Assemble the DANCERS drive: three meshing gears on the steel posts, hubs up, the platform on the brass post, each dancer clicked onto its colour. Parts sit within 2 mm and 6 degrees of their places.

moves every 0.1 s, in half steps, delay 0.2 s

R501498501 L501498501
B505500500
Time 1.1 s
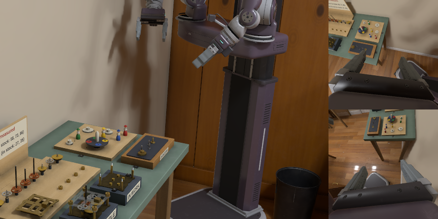C521 R492627792496573432400503509094e513518836 L535628711432574503524518596094e584522735

B517500500
B533500500
B545500500
B549500500
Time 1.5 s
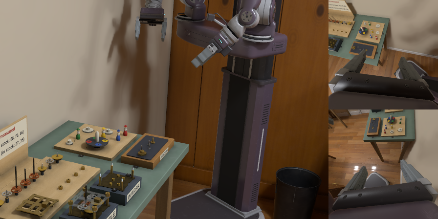C521 R490626790495572431400502509094e510518834 L533627709432573502523519595094e582521733

B548500500
B541500500
B526500500
hold
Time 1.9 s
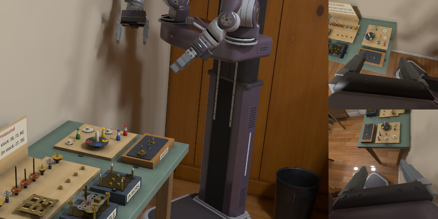C521 R471627774496573432400503509094e495518821 L515628693433574503524518596094e566522719

hold
hold
hold
hold
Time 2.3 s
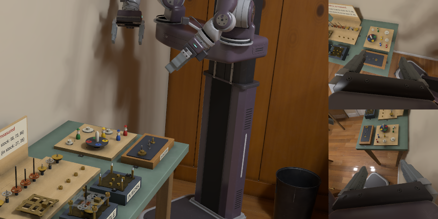C521 R470626773496573431400503509094e490518817 L513627692432573503524518595094e561521716

hold
hold
hold
hold
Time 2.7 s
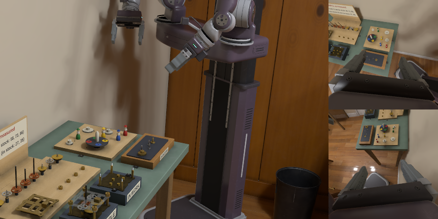C521 R469627772496573432400503509094e490518817 L512628691432574503524518596094e561522715

hold
L480516504501498499495
L458534505503496497478
L437550508504492496500
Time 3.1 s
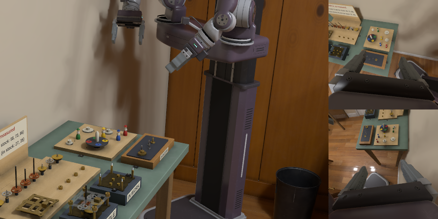C521 R469627772496573432400503509094e490518817 L512628691432574503523518596091e561521715

L424562510507490495483
L418568511508490494500
L417570512507490493482
L419568513505490494500
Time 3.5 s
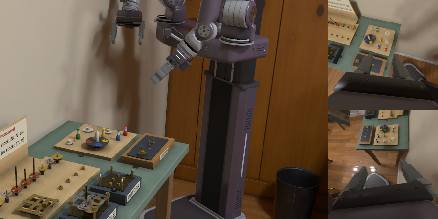C521 R469627772496573432400503509094e490518817 L498640693435576503519512597055e550529711

L419568513507490495500
L420566512507490495500
L420568512507490495500
L420568512505490494500
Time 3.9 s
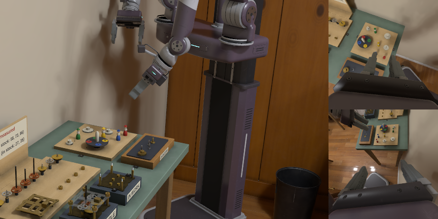C521 R469627772496573432400503509094e490518817 L480656696439579503512506599037e533542709

L423566512504490496500
L437556511505492497500
L454544507504494498500
L478522504
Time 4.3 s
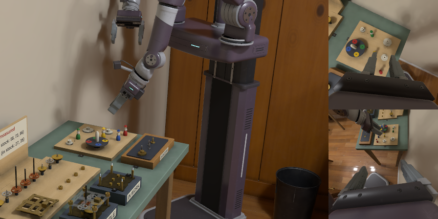C521 R469627772496573432400503509094e490518817 L462671698443582502506501600037e518557711

hold
L500498500
hold
L501502501500498500487
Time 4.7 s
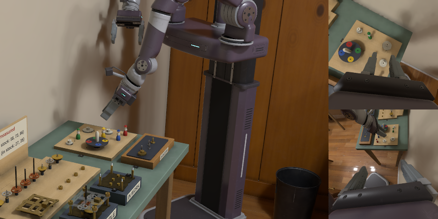C521 R469627772496573432400503509094e490518817 L458676699443582502504500600037e514564712

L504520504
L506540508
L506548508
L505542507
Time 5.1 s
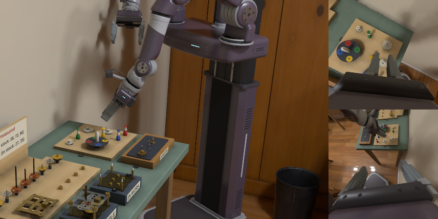C521 R469627772496573432400503509094e490518817 L458679699443582502503500600024e513566712

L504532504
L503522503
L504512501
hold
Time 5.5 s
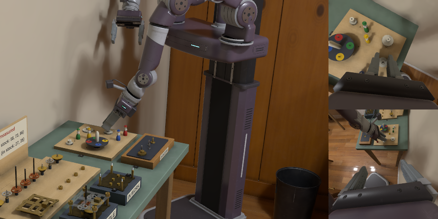C521 R469627772496573432400503509094e490518817 L459688700443582502503500600024e512574711

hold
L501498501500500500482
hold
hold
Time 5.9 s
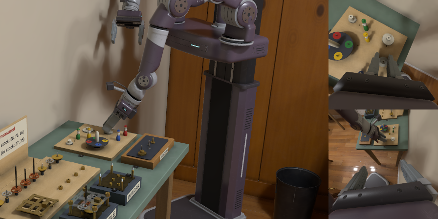C521 R469627772496573432400503509094e490518817 L459689700443582502503500600022e512576711

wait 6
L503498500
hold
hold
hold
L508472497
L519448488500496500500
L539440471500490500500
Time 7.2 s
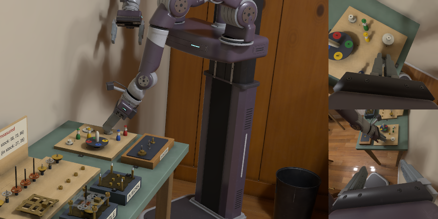C521 R469627772496573432400503509094e490518817 L459689700443582502503500600012e512576711

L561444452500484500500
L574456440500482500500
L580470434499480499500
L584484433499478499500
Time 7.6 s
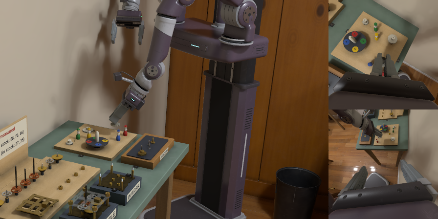C521 R469627772496573432400503509094e490518817 L467677694443582498496500600012e518564708

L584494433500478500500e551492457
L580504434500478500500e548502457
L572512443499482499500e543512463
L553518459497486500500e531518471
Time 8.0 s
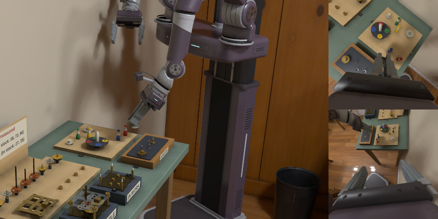C521 R469627772496573432400503509094e489518817 L484673680444582489480500598012e530559700

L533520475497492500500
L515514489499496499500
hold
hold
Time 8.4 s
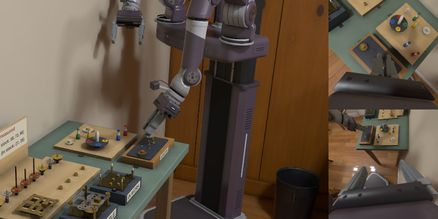C521 R469627772496573432400503509094e489518817 L496677670445582483471500596012e537562694

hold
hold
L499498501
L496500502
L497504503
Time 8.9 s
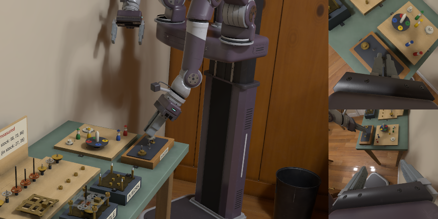C521 R469627772496573432400503509094e490518817 L496678670446582482470501595012e537563694

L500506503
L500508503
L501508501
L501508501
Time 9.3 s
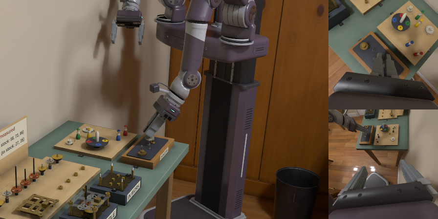C521 R469627772496573432400503509094e489518817 L496679670446582482470501595012e536564693

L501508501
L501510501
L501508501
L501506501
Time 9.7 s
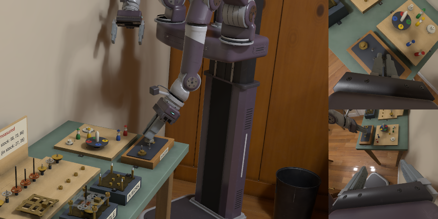C521 R469627772496573432400503509094e489518817 L495681670446582482470501595012e536566693

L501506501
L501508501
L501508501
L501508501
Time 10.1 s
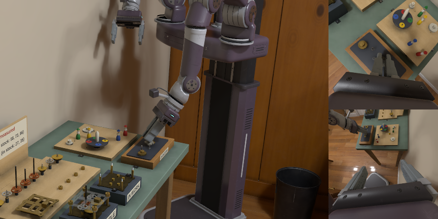C521 R469627772496573432400503509094e489518817 L495683670446582482470501595012e536568693

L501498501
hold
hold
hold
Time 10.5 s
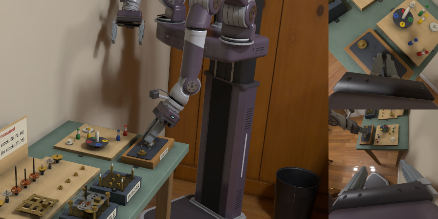C521 R469627772496573432400503509094e489518817 L495684670445582482470501595012e536569692

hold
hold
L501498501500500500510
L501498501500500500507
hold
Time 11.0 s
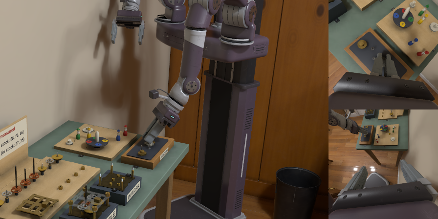C521 R469627772496573432400503509094e489518817 L495684670446582482470501595012e536569693

hold
L501492501
L496474504
L484458512500504500505
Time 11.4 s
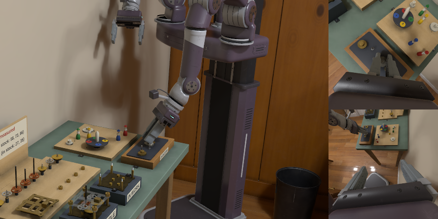C521 R469627772496573432400503509094e490518817 L495684670446582482470501595019e536569693

L455458530501510501500
L426468544500516503507
L413480553499520501500
L411490555500520500505
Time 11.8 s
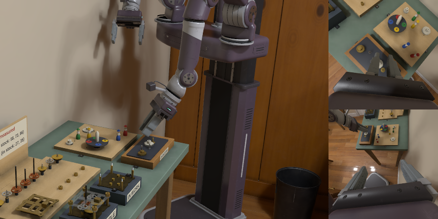C521 R469627772496573432400503509094e490518817 L491677673445582484473500596024e533563696

L413496553501520501500
L411498555501520501500
L413502556500520503500
L413506556500520503500
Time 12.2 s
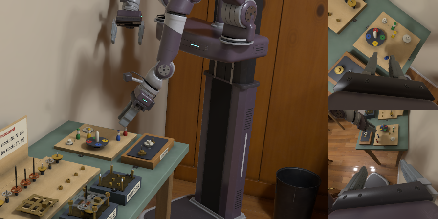C521 R469627772496573432400503509094e490518817 L471675684443582492487501599034e522562704

L414508555500520503500
L420510552501520501503
L434512541501516501500
L454510528500510503500
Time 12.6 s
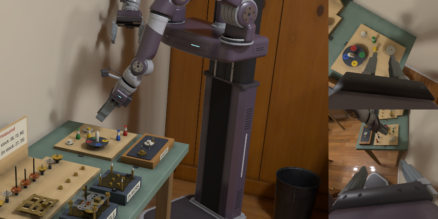C521 R469627772496573432400503509094e490518817 L452676696442581501502501600034e512567711

L478504515
L496500504501502501500
hold
hold
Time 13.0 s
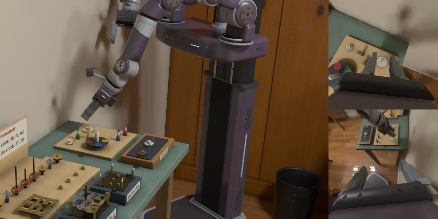C521 R469627772496573432400503509094e490518817 L441679703442581506510500599037e506571715

hold
hold
L501516501499500501493
L501532501
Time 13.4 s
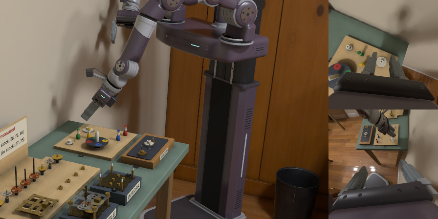C521 R469627772496573432400503509094e490518817 L441679703442581507511499599037e506572715

L501538501
L501532499
L501524499
L503516500
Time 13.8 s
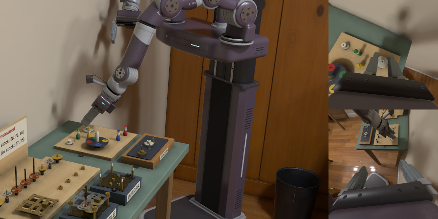C521 R469627772496573432400503509094e490518817 L441686703441581507511500599030e505577715

hold
L501500501
hold
L501498501499500499476
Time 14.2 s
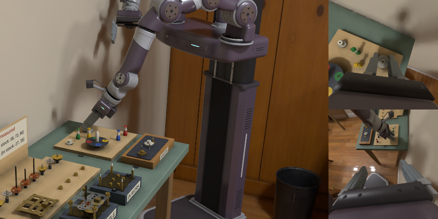C521 R469627772496573432400503509094e490518817 L441689703441581507511500599030e505581714

hold
hold
L503500500
hold
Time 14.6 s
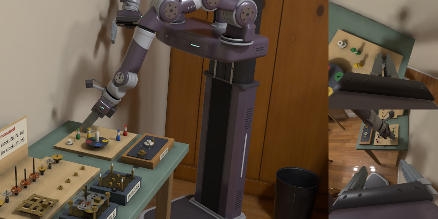C521 R469627772496573432400503509094e490518817 L441689703442581506511501599012e505581715

hold
L508476494500498500500
L519452485500496500500
L545448465500490500500
L570458442501484501500
L582470428501480501500
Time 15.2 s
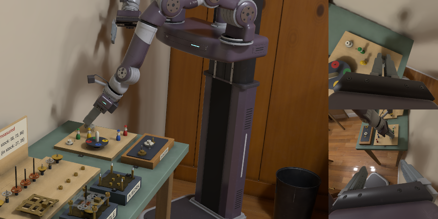C521 R469627772496573432400503509094e490518817 L443683700442581504509501600012e506576714

L585480425500480500500
L585488425499480499500
L587492422501478499500e548484455
Re497498500 L586496424501478499500e547488450
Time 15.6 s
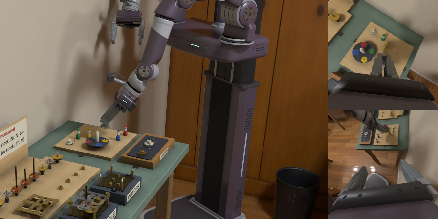C521 R469627772496573432400503509094e489518817 L461677685441580497494500600012e516568706

L588500425500478500500
L585504428499480499500
L575506436499482499500
L557512451500486500500
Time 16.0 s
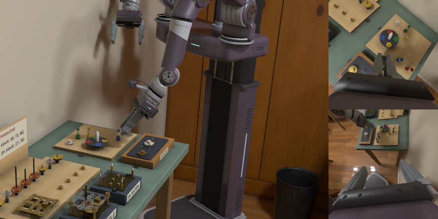C521 R469627772496573432400503509094e489518817 L479676668442581488479499598012e527565696

L539514468500490500500
L519508485
hold
hold
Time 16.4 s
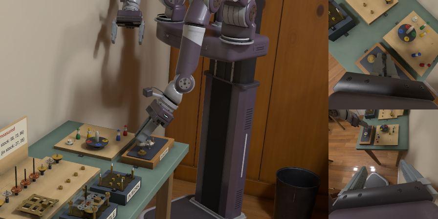C521 R469627772496573432400503509094e489518817 L490679659443581483470499595012e535567690

hold
L501498501
hold
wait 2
L500502503
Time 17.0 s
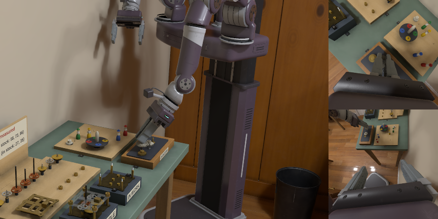C521 R469627772496573432400503509094e489518817 L490679658444581483470499595012e536567689

L500508503
L501510501
L500508500
L500508500
L501508501
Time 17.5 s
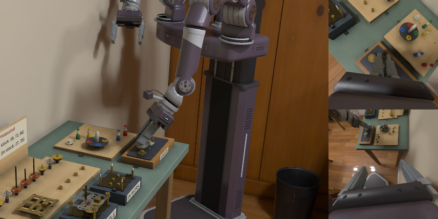C521 R469627772496573432400503509094e489518817 L490681659444581483470499595012e536569689

L501508501
L501508501
L501508501
L501508501
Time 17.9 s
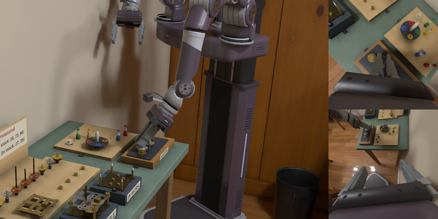C521 R469627772496573432400503509094e489518817 L490683659444581483470499595012e535571689

L501498501
hold
hold
hold
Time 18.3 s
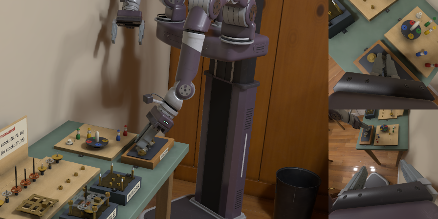C521 R469627772496573432400503509094e489518817 L490684659443581482470500595012e535572689

hold
hold
L501498501500500500510
L501498501500500500507
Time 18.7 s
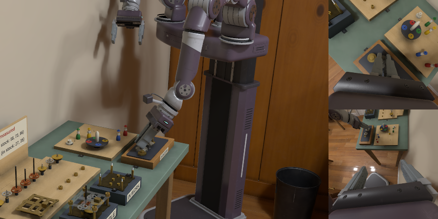C521 R469627772496573432400503509094e489518817 L490684659444581483470499595012e535572689

hold
hold
L500494500
L496476502
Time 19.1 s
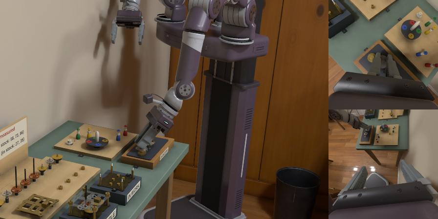C521 R469627772496573432400503509094e489518817 L490684659444581483470499595019e535572689

L485458505500502500505
L453456514500504500500
L423464520500508500505
L405476523500510500500
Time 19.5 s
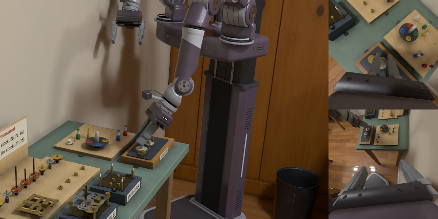C521 R469627772496573432400503509094e489518817 L488679659444581483470499596024e535568690

L402486523500510500506
L402492523499510501500
L401496524499510501500
L402500526499510501500
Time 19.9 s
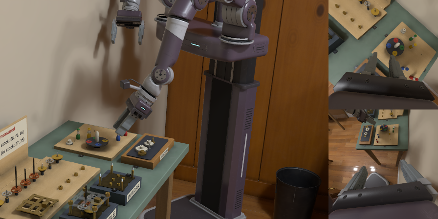C521 R469627772496573432400503509094e489518817 L469674663443581487477500597035e524566695

L404504524500510503500
L402510523500510503500
L409514521500510500500
L426516517500508500500
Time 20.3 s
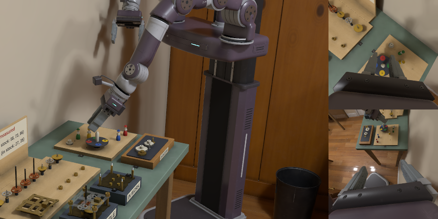C521 R469627772496573432400503509094e489518817 L447675668442581490484500599035e513572700

L448516510499504501500
L473510506
L493502502
hold
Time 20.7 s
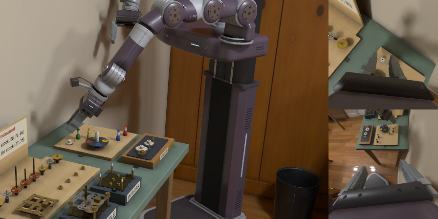C521 R469627772496573432400503509094e489518817 L430679672441581494490500599035e507584704

hold
hold
hold
L504516501500502500495
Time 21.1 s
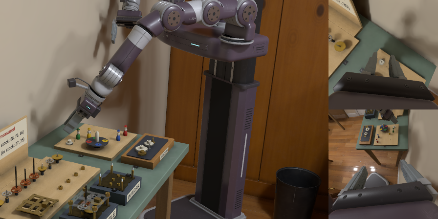C521 R469627772496573432400503509094e489518817 L429679672441580493490501599035e506586705

L503534503
L501538501501500501500
L501534501
L501524501
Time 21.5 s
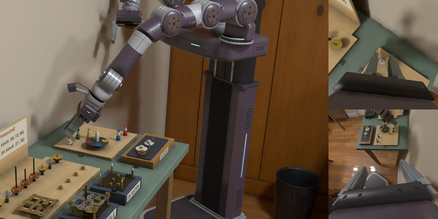C521 R469627772496573432400503509094e489518817 L429684673441580494490500600030e507590705

L501516501
hold
hold
hold
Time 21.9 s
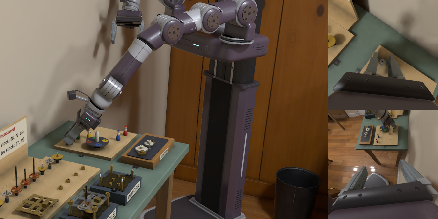C521 R469627772496573432400503509094e489518817 L429689672441580494490500600030e507597705

L503500500500500500476
hold
L503500503
hold
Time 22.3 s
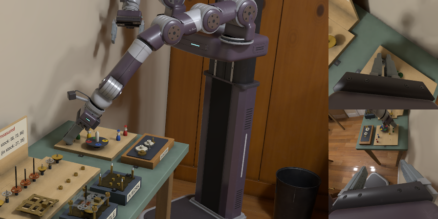C521 R469627772496573432400503509094e489518817 L429689672440580494490500600012e507598705

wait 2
L504476501
L510450501500498500500
L532428497500490500500
L559424494500484500500
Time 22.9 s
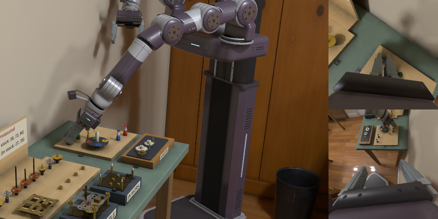C521 R469627772496573432400503509094e489518817 L429688672441580494490500600012e507595705

L584436489500478500500
L603458487501474499500
L611478486501472499500e545440497
L611492486499472499500
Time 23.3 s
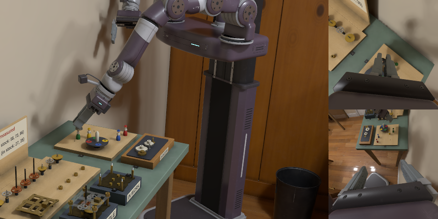C521 R469627772496573432400503509094e489518817 L440674670441580487479500598012e510574704

L611500486499470499500
L610506485500470497500
L611512483501470499500
L608516484500472500500
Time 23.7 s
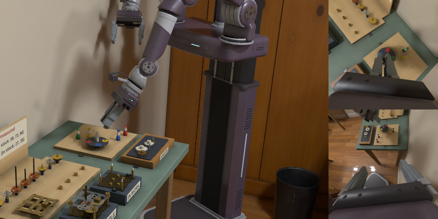C521 R469627772496573432400503509094e489518817 L464671667445580476459500591012e521564704

L601520485499472499500
Re499500499 L590522486499474499500e549518508
L570522490499482499500
L546518496499488499500
